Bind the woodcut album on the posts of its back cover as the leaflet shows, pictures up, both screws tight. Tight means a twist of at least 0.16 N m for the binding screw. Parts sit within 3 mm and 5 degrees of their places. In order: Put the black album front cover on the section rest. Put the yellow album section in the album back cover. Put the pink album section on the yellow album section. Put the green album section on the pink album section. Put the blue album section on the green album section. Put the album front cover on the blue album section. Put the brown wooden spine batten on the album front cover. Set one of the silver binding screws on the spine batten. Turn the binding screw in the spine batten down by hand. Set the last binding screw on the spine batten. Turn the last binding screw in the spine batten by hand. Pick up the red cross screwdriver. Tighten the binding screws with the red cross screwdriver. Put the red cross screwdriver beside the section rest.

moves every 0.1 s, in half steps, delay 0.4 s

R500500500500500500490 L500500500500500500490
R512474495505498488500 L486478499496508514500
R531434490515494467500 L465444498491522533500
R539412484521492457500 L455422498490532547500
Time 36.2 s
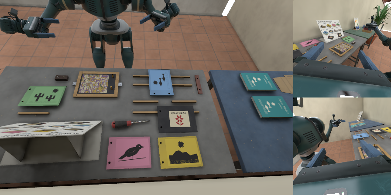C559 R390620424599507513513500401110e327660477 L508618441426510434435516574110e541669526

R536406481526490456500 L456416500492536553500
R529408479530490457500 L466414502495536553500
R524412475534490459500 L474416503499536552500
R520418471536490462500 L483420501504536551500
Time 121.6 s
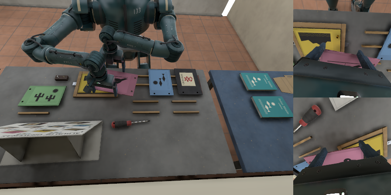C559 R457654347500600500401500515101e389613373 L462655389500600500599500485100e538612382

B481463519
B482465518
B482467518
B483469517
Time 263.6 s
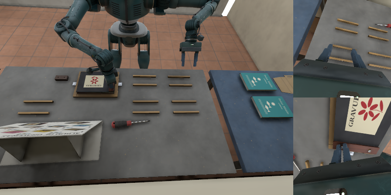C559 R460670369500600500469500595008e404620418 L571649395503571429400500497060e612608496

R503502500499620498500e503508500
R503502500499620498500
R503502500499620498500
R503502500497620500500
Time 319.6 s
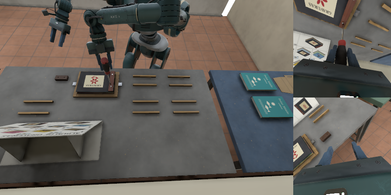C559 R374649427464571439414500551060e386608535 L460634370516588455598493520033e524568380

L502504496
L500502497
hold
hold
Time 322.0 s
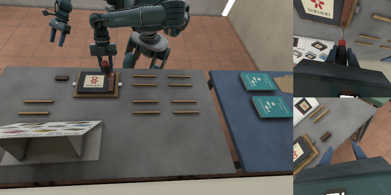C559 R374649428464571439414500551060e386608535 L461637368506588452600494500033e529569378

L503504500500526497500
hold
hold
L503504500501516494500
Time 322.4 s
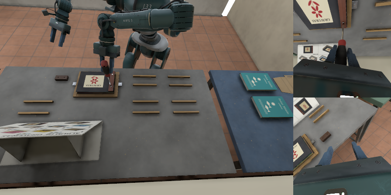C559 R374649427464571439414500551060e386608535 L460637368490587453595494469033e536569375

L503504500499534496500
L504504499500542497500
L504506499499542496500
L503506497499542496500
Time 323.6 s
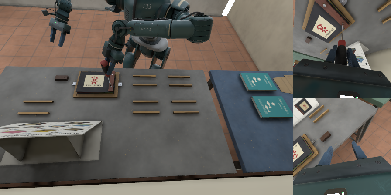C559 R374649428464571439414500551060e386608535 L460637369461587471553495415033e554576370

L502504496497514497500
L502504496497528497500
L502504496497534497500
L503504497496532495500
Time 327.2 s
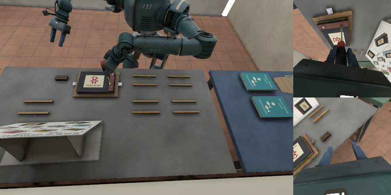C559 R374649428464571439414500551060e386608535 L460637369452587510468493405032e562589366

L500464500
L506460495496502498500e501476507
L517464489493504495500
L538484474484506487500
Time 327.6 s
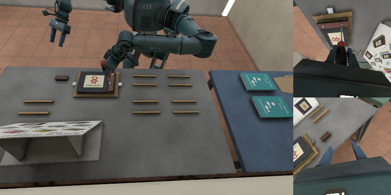C559 R374649427464571439414500551060e386608535 L460636369453588508471494404032e562588366

L557510459476510481500
L572530446470512476500
L581540441467514473500e532498507
L585544440467516470500e532500507
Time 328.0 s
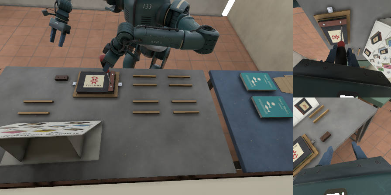C559 R374649427464571439414500551060e386608535 L462628367455589506470491405032e562584367

L585542440469516469500e529500507
L585542440470516467500e526502507
L585540440472516466500e525508505
L584540439472514466500e522510505
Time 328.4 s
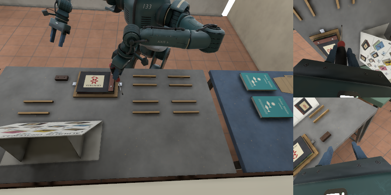C559 R374649427464571439414500551060e386608535 L476633356470595490459478412032e568584368

L584540439474514465500e522508505
R498498501 L584538441474514462500e521510503
L584538441474514462500e518510503
L584538441475514463500e517518502
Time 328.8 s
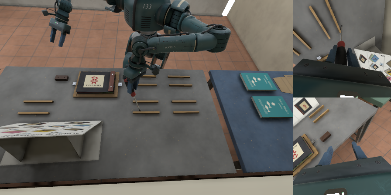C559 R374649427464571439414500551060e386608535 L494642343489595471442470424032e575585370

R499500498 L584536441477514462500e521530501
L584536441477512459500e522544498
L582536443480510460500e519550498
L581534444481510461500e518546500
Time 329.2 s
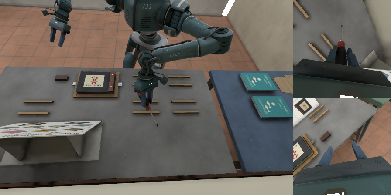C559 R374649428464571439414500551060e386608536 L512651329510587452427473437032e579587371

L573530447482510463500e514534501
L555522463486506473500e511530501
L535514476490504482500e508528501
L517508489495502491500
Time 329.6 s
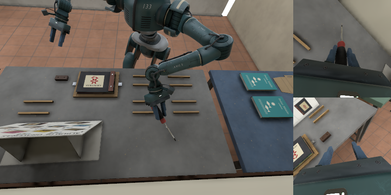C559 R373649427464571439414500551060e386608535 L530659316528572437416486448032e584595370

L505502496
hold
hold
hold
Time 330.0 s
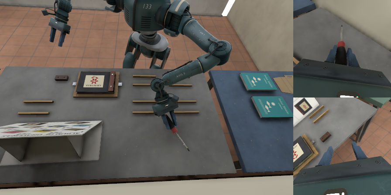C559 R373649427464571439414500551060e386608535 L542664307538558428412499453032e586602371

L500508500
L499520498
L499536498499500498500
L499548498
L500548500
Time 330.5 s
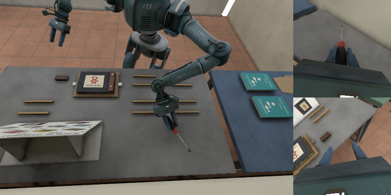C559 R374649427464571439414500551060e386608535 L542664307538557428412500453032e587603371

L500540500
L500528500
L500520500
L500518500
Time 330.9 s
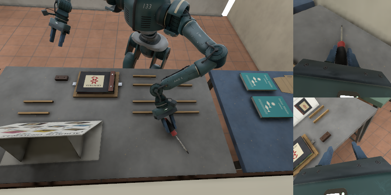C559 R373649427464571439414500551060e386608535 L542673307539557427412500453032e584605369

L500520500
hold
hold
L500512500
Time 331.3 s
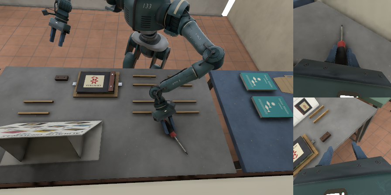C559 R373649428464571439414500551060e386608535 L542677306539556427412500453032e582608369

L500504500
L498502501
hold
hold
hold
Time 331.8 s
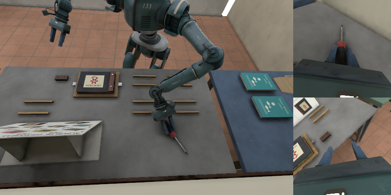C559 R374649428464571439414500551060e386608535 L542677306539556427412500453032e582608369

L500502500501500502524
hold
hold
L500498500
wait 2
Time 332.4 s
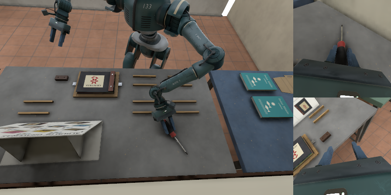C559 R374649428464571439414500551060e386608535 L542677306539557427412500453033e582608369

L500500500504500502500
L500502500509500505500
L501502502519500510500
L500502503531500516500
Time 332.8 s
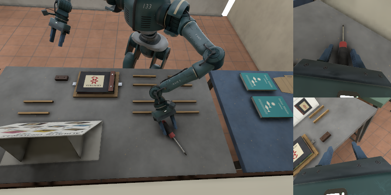C559 R373649427464571439414500551060e386608535 L542677306538557427412500453056e583608369

L500500503538500521500
L498500504543500524500
L498502504544500526500
L497500505544500526500
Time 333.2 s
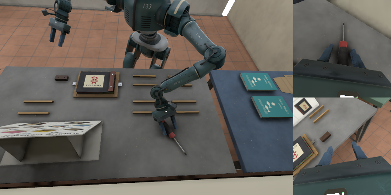C559 R373649427464571439414500551060e386608535 L542677307536564432412500453056e584607369

L497500505543500524500
L497500505543500524500e486496493
L497502505544500526500
L497500505544500526500
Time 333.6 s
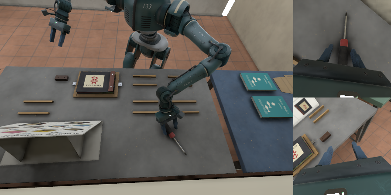C559 R374649427464571439414500551060e386608535 L542677307524586456412500453056e588605371

L498502507543500524500
L497500505542500523500
L497500505534500519500
L497500503524500514500
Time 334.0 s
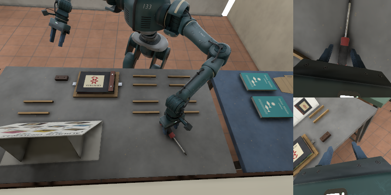C559 R374649427464571439414500551060e386608535 L541677308507599486412500453056e586605370

L500498503514500507500
hold
L500500500
hold
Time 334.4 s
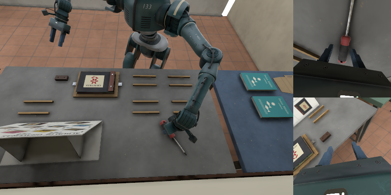C559 R373649427464571439414500551060e386608535 L540677310491598517411500454056e578609367

hold
L498504501500496500500
L496508501500494500500
L491512502500490500500
L488516502500486500500
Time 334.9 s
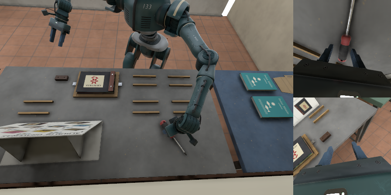C559 R374649427464571439414500551060e386608535 L540677310488597523411500454056e575610366

L491514502500488500500
L494510502500492500500
hold
L499502498
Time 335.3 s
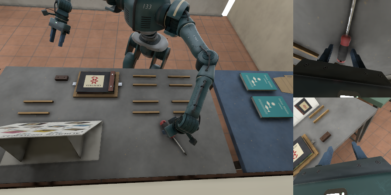C559 R374649427464571439414500551060e386608535 L539678310487597522414500450056e575611366

hold
hold
L500500500500500500460
L500500500500500500460
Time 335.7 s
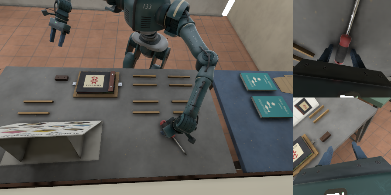C559 R374649427464571439414500551060e386608535 L538681311486597521417500444056e575612366

L500500500500500500460
L500500500500500500460
L500500500500500500462
hold
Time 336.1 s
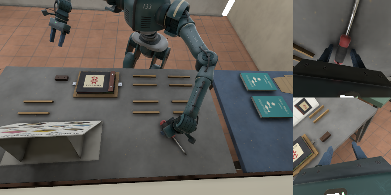C559 R374649427464571439414500551060e386608535 L538681310486597521417500444052e575612366

hold
hold
L500496500
L500490500
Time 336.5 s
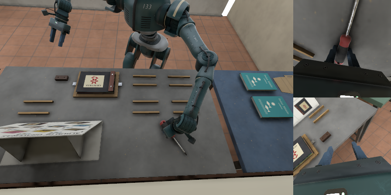C559 R374649427464571439414500551060e386608535 L538681310486597521417500444033e575612366

L500472500
L498454501
Re499500498 L498436501e507468502
L496426501500498500500e505460503
L480432501500488500500e501468502
L461450503499478498500
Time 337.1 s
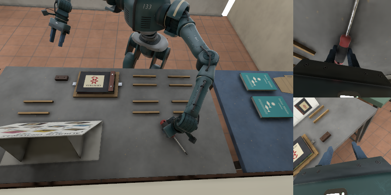C559 R374649427464571439414500551060e386608535 L538677310486597521417500444033e576611366

L437476502497466497500
L419496502497456497500
L407506504499450498500
L407510504499446498500
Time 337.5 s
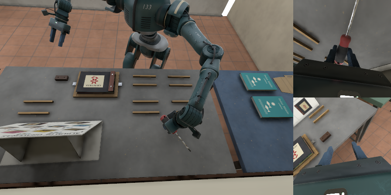C559 R374649427464571439414500551060e386609535 L535662311485597520421500439033e577604367

L407510504497446500500e464492491
L407508504498448501500
R500500500498500501500 L406508505498448501500
L407510504500448503500
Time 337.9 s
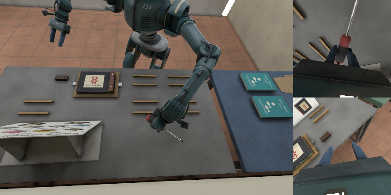C559 R373649427464571439414500551060e386608535 L517662312482597513445501416033e573603366

L410508504499448506500
L417506503499452506500e453494497
L439504504501464504500
L460502502500478503500
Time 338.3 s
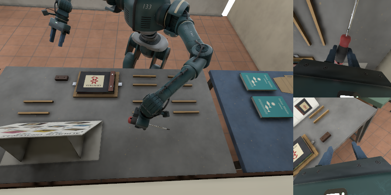C559 R374649427464570439414500551060e386608535 L497664313478597504481500402033e564602364

R502500499 L482502500500488503500
hold
L500500500500500500500
L501500502
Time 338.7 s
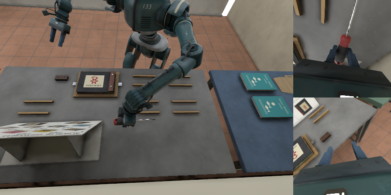C559 R373649427464570439414500551060e386608536 L482665314475597497512501401033e554601363

hold
L502508499
L500520500
L500536503
L501546502499502498500
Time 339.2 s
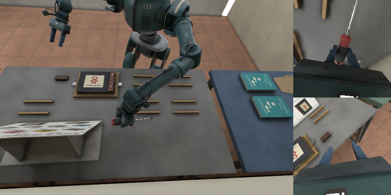C559 R374649427464570439414500551060e386608535 L480666314474597496515500401033e553602363

L501548502
L501540502
L501530502
L502520499
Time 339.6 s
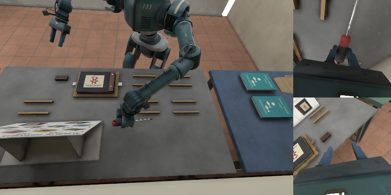C559 R374649427464570439414500551060e386608535 L480670315474597496515500401033e553604363

L500512500
L500506500
L500504500
hold
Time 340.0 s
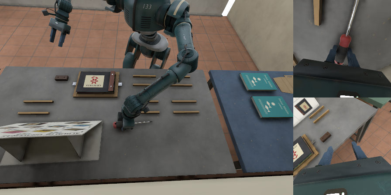C559 R374649427464570439414500551060e386608535 L480679315475597496514500401033e552608363

hold
L501500502500500500523
hold
L500500500
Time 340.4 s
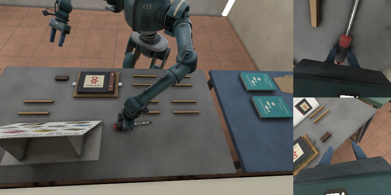C559 R374649427464570439414500551060e386608535 L480681315475597496514500401033e551609363

Le496492498
hold
hold
L500498500
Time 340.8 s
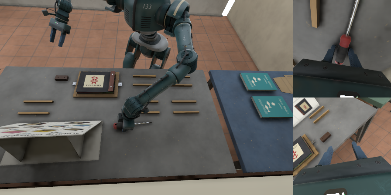C559 R374649427464570439414500551060e386608535 L480681315475597496514500401047e552609363

L500492500
L500486500
L500474500
L500462500
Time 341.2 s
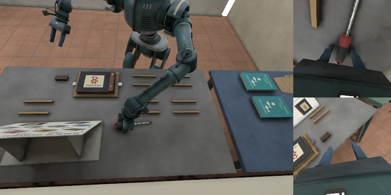C559 R374649427464570439414500551060e386608535 L480681315475597496514500401056e551608363

L500448500
L499438506
L498434520
L496430537e522456505
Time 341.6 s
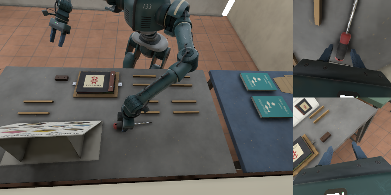C559 R374649427464570439414500551060e386608535 L480677315475597496514500401056e552607363

L495430553e530452509
L495432566e530456509
L496436568e532464510
L497442565e525466511
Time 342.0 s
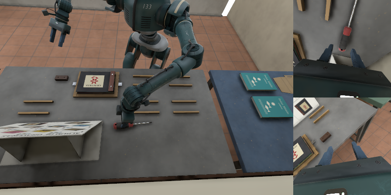C559 R374649427464570439414500551060e386608535 L480663318475597496514500401056e555601363

L497456549
L498470533
L499486514503500500500
L498496504
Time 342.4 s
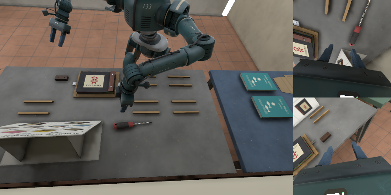C559 R374649427464570439414500551060e386608535 L480650330475597496514499401056e561592365

hold
hold
hold
hold
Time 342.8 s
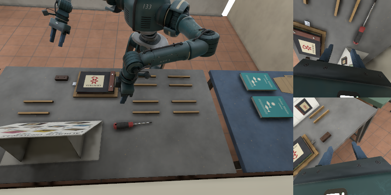C559 R374649427464570439414500551060e386608535 L480643337475597496514500401056e564588366

hold
hold
hold
hold
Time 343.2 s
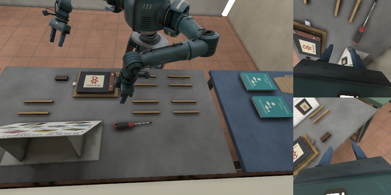C559 R374649427464570439414500551060e386608535 L480643337475597496514500401056e564588366

hold
hold
hold
hold
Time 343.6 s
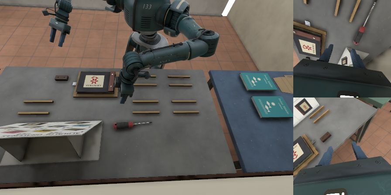C559 R374649427464570439414500551060e386608535 L480643337475597497514500401056e564588366

done
